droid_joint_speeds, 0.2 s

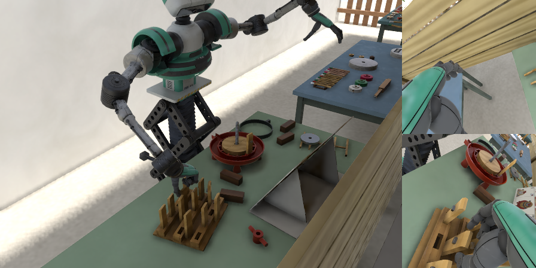R joints 68 74 -89 66 130 -80 -116, 387 -466 877, -1 1 -100, -11 99 1, 29, tips 15 17 124, 15 77 125, 6 44 74, -10 40 66, -21 39 60. L joints 55 75 -22 101 64 -92 32, 485 457 1193, -1 0 -100, -94 -34 1, 96, tips 15 32 111, 21 -125 111, 4 -125 113, -12 -126 108, -30 -122 88. Torso joints 324. Base. Camera 1064 -1177 1695, -54 66 -52, 78 62 -3

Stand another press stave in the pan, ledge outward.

[-0.01, -0.01, 0.00, -0.02, 0.00, 0.00, -0.01, 0.71, -0.001, 0.010, 0.000, 0.000, -0.007, 0.000, 0.000, 0.000, 0.000, 0.000, 0.000, 0.000, 0.000, 0.000, 0.000, 0.00, 0.00, 0.00, 0.00, 0.00, 0.00, 0.00, 0.00, 0.000, 0.000, 0.000, 0.000, 0.000, 0.000, 0.000, 0.000, 0.000, 0.000, 0.000, 0.000, 0.000, 0.000, 0.000, 0.000, 0.000, 0.000, 0.00]
